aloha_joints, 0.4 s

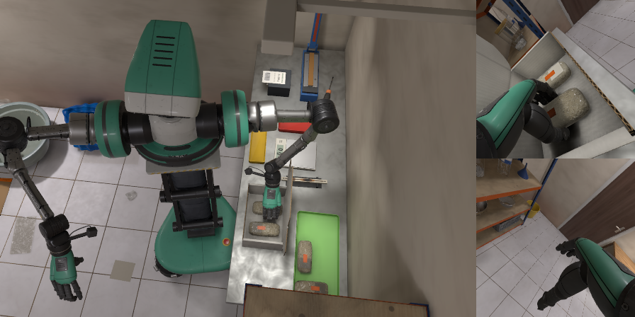R joints -14 107 12 120 79 -50 43, 454 -335 365, 0 0 -100, 100 0 0, 96, tips 15 -12 123, 21 106 124, 4 106 125, -13 107 122, -28 104 102. L joints -6 91 -78 124 126 42 -58, 146 327 22, 4 4 -100, -98 21 -3, 64, tips 15 -7 124, 21 -86 126, 4 -86 126, -12 -87 122, -27 -88 110. Torso joints 454. Base. Camera 805 138 1687, -48 5 -87, 10 99 0
[-0.113, 1.580, -1.364, 2.172, 2.196, 0.732, -1.018, 0.66, 0.015, -0.007, 0.124, 0.021, -0.086, 0.126, 0.004, -0.086, 0.126, -0.012, -0.087, 0.122, -0.027, -0.088, 0.110, -0.236, 1.872, 0.203, 2.089, 1.373, -0.871, 0.757, 1.00, 0.015, -0.012, 0.123, 0.021, 0.106, 0.124, 0.004, 0.106, 0.125, -0.013, 0.107, 0.122, -0.028, 0.104, 0.102, 0.454, 0.000, 0.000, 0.000]

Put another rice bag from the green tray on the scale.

[-0.117, 1.815, -1.371, 2.397, 2.171, 0.767, -0.966, 0.65, 0.015, -0.009, 0.124, 0.021, -0.086, 0.126, 0.004, -0.086, 0.126, -0.012, -0.086, 0.122, -0.027, -0.088, 0.109, -0.235, 1.872, 0.203, 2.089, 1.373, -0.871, 0.756, 1.00, 0.015, -0.012, 0.123, 0.021, 0.106, 0.124, 0.004, 0.106, 0.125, -0.013, 0.107, 0.122, -0.028, 0.104, 0.102, 0.454, 0.000, 0.000, 0.000]
